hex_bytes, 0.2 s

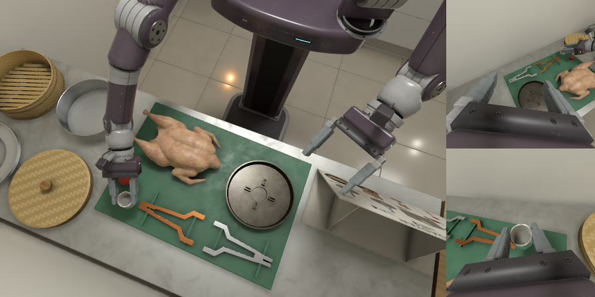R -266 790 118, 0 55 -84, -100 -1 -1, 44. L 222 521 140, -59 57 -57, -55 24 80, 94. Base. Camera 891, 2 94 33, 100 -2 0

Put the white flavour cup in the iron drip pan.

83E55280790D81A7379C97FE7FC800800800800000800800800
